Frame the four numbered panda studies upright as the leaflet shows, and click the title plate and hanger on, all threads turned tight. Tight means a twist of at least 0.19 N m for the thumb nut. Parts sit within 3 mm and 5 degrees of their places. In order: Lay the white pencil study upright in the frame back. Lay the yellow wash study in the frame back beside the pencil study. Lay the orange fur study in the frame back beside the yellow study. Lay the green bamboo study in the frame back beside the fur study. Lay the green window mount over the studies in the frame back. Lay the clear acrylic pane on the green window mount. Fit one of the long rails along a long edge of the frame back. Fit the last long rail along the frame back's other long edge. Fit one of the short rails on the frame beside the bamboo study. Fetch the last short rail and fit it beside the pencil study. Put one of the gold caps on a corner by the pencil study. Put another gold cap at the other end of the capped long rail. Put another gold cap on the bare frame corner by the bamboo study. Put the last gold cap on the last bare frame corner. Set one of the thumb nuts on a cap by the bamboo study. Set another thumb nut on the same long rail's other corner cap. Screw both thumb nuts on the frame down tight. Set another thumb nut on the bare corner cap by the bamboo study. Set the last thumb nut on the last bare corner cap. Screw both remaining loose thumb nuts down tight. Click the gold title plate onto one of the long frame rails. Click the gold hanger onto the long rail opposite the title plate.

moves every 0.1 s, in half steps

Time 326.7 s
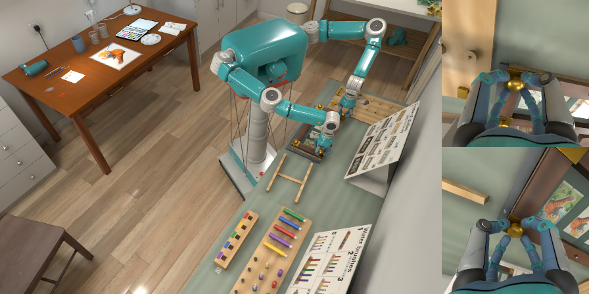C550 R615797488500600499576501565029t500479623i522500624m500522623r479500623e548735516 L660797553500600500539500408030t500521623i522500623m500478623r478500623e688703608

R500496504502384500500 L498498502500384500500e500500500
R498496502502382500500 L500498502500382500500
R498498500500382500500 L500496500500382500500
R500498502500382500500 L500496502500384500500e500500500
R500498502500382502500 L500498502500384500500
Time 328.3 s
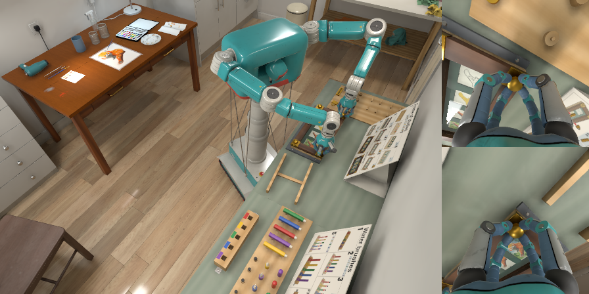C550 R616797488500600499417501556020t500484623i518500623m500517623r484500622e549733516 L660797553500600500578500563020t500516623i517500623m500483623r484500623e688704608

R498498502500592498500m500484492 L498496502500594500500
R498498504500614500500 L498496502500614500500e498500496
R498498504498616500500 L498498502498616500500
R498498504498616500500 L498498502498616500500
R498498504500616498500 L498498502500616500500e498498496
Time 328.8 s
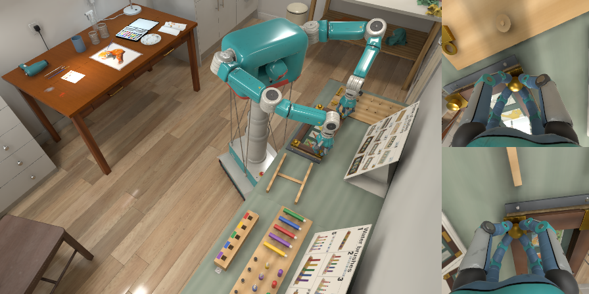C550 R615797488500600499503501600019t500484623i517500623m500517623r484500622e548734516 L660798553500600500594499467019t500516623i517500622m500484622r484500623e688704608

R500498504500618498500 L500498502500618500500
R500498504500618498500 L500498502500618500500
R500498506500618500500e502498502 L500498502500616500500e500498498
R500498506500616500500 L500498502500616500500
R500498504500618498500 L500498502500618500500
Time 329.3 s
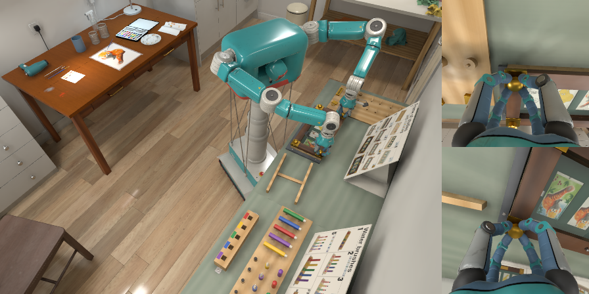C550 R615797488500600499591500541019t500484623i517500623m500517623r484500622e548735516 L660798553501600500512500401019t500516623i517500622m500483622r484500623e688704607

R502498504500616498500 L500498502500616500500e500496500
R502498504500616498500 L500498500500618500500
R502498504500618500500 L500498500500618500500
R502498504500618500500i484499492 L500498500500618500500t500490495i488500494m500512494r513500494
R502498504498616498500 L500498500500616500500t500489495i487500494m500514493r514500493e500496500
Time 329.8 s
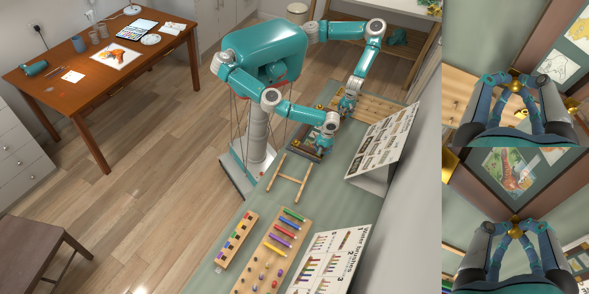C550 R615798488500600500584500446019t500484623i516500623m500517623r484500622e549736516 L660798553501600500423501436019t500516623i517500622m500483622r484500623e688704607

R502498504498616498500 L500498500500616500500t500488494i485500493m500515492r516500492
R502498504498618498500e500498500 L500498500500618500500
R502498502500616498500 L500498500500618502500
R502498502500616498500 L500498500500618502500
R502498502498616500500 L500498500498616500500e498498498
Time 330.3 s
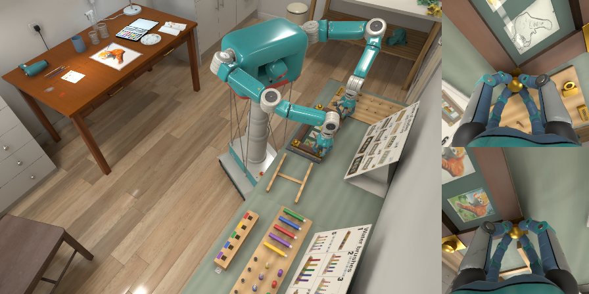C550 R615798488500600500490500401019t500485623i516500623m500517623r484500622e548736516 L660798553500600500408500540019t500515623i516500622m500484622r484500623e688704607

R500498502498618500500 L500498500498616500500
R500498502498618498500 L498498500500618500500
R500498502500616498500 L498498500500616500500
R500498502500616498500 L498498500500616500500e498494496
R500498502498608500500 L498498500500610500500
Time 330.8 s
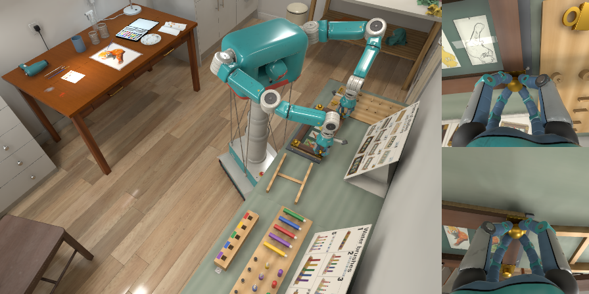C550 R615798488500600500403500476019t500485623i517500623m500517623r484500622e548738517 L660798553500600500506500600019t500516623i516500622m500484622r484500623e687703607

R500498502498568500500e502496502 L498498500500568500500
R500498502500524500500 L498498500498524500500
Lt500490495i488500494m500513494r513500493
Lt500491496i489500495m500511495r512500495
Rt500509496i488499495m500488495r511499495 Lt500493497i491500496m500509496r509500496
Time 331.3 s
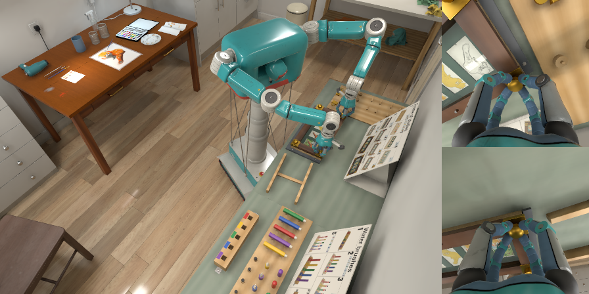C550 R615798488500600499400500506019t500485623i517500623m500517623r484500622e549737517 L660798553501600500536500593019t500516623i516500622m500484622r484500623e687703607

Rt500503498i496500498m500496498r504500498 Lt500497499i497500499m500503499r503500499
Rt500499500i501500500m500501500r499500500 Lt500501500i501500500m500499500r499500500
Rt500498500i502500500m500502500r498500500 Lt500502500i502500500m500498500r498500500
Rt500497500i503500500m500503500r497500500 Lt500503500i503500500m500497500r497500500
Rt500497500m500503500r496500500 Li503500500m500497500
Rr498500500 Li502500500m500499500
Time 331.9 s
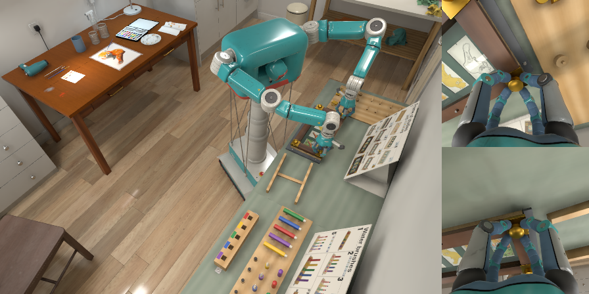C550 R616798489500600500400500506025t500482623i520500623m500521623r482500622e549737517 L660798553501600499536500593025t500519624i519500623m500481622r481500623e687703607

Rt500497500m500501500r499500500 Lt500502500r498500500
Rr499500501 Lt500502499m500499500
Li501500500
R498496502500492500500 L500496502500492500500r499500500
R498496502500452500500r499500500 L500496502500450500500
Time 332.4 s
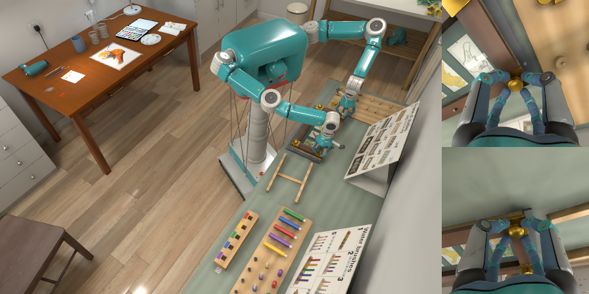C550 R615798489500600500400500498030t500478623i521500623m500522623r479500623e549737517 L660798553500600499529500596029t500522623i521500623m500479622r479500623e687703607

R498496502500408500500 L500496502500406500500
R500496502500388500500 L500496502500388500500m500499501
R500496502500384500500 L500498502500384500500e498500496
R500496502500384500500 L498498502500382500500
R498496500500384502500 L498496500500384500500
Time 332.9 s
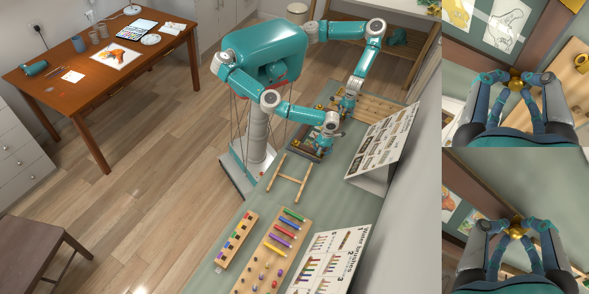C550 R615798489501600499452499412030t500478623i521500623m500522623r478500623e548737516 L660798553501600500430501571030t500522623i521500623m500478623r479500623e687703607

R498496500500384502500 L500496502500384500500e500500500
R500496502502382502500 L500498502500382500500
R500498502502382500500 L498498502500382500500
R500498502500382500500 L498498502500384500500e500500500
R498496502500384502500 L500496502500384500500
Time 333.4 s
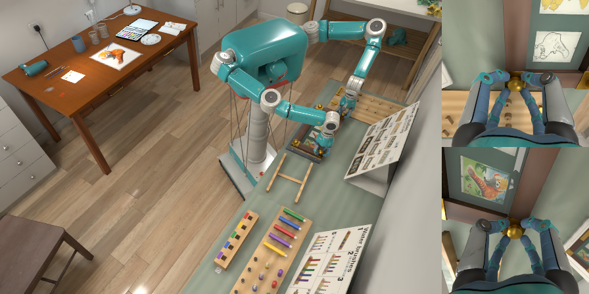C550 R616798489501600499558499418030t500478623i521500623m500522623r478500623e548736516 L660798553500600500405500470030t500522623i521500623m500478623r478500623e688704607

R498496502500384502500e500490498 L498496500500382500500
R498496502502384500500 L500498502500382498500
R498496500502384500500 L500498502500384498500e500498500
R500498502500384502500 L498498502500384500500
R500498502500382502500 L498496500500382500500
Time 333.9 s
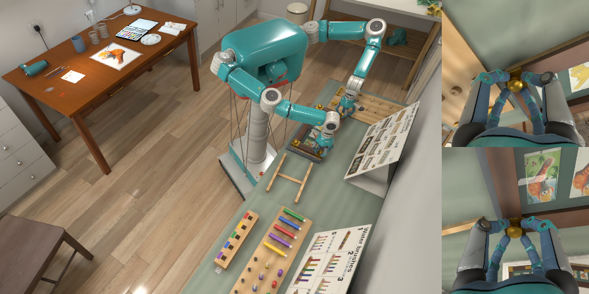C550 R616797489500600499599500515030t500478623i521500623m500522623r478500623e548735516 L660798553500600500485500401030t500522623i521500623m500478623r478500623e688704607

R500496502500382500500 L500496502500382500500e500498500
R498496502500384500500 L500498502500384498500
R498498502500384502500 L498498500500384498500
R500498502502384502500 L498498502500384500500e500500500
R500496502502384500500 L500496502500382500500
